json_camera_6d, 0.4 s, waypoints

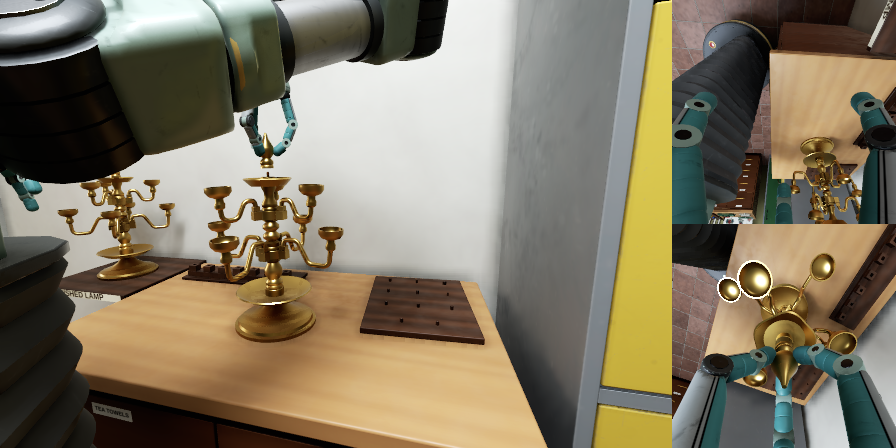R -126 -135 570, 2 98 17, 34 -17 92, 22, tips 0 -18 146, 16 10 145, -17 9 145. L -553 -36 522, 32 94 10, -28 -1 96, 142, tips 0 82 147, 71 -41 147, -71 -41 147. Base. Camera 1198, -2 -98 -18
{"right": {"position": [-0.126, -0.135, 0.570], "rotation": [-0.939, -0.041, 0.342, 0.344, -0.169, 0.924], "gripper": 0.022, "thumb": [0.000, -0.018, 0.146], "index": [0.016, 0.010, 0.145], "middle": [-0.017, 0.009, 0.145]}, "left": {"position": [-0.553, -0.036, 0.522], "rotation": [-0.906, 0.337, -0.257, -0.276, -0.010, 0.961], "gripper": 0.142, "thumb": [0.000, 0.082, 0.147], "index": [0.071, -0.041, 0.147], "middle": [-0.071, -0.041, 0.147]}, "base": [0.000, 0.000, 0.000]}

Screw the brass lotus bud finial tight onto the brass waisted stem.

{"right": {"position": [-0.126, -0.124, 0.572], "rotation": [-0.937, -0.041, 0.347, 0.349, -0.170, 0.922], "gripper": 0.007, "thumb": [0.000, -0.002, 0.137], "index": [-0.005, -0.003, 0.132], "middle": [0.004, -0.003, 0.133]}, "left": {"position": [-0.552, -0.036, 0.522], "rotation": [-0.905, 0.340, -0.255, -0.275, -0.011, 0.962], "gripper": 0.142, "thumb": [0.000, 0.082, 0.147], "index": [0.071, -0.041, 0.147], "middle": [-0.071, -0.041, 0.147]}, "base": [0.000, 0.000, 0.000]}
